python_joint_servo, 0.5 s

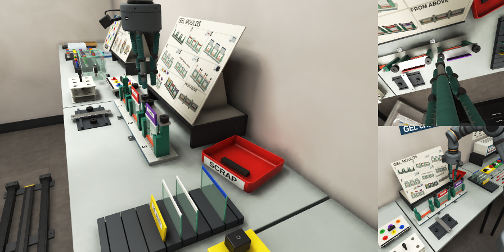R joints 20 -25 28 90 -19 72 -43, 598 -11 190, 1 1 -100, 49 -87 0, 25. Torso joints 751. Base. Camera 410 -656 399, 40 79 -47, 90 -44 2
arm.servo_j([0.340, -0.441, 0.493, 1.573, -0.339, 1.249, -0.756])
arm.gripper.move(0.025)
torso.move(0.751)
base.move(0.000, 0.000, 0.000)

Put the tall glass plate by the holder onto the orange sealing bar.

arm.servo_j([0.486, -0.318, 0.551, 1.415, -0.386, 1.376, -1.064])
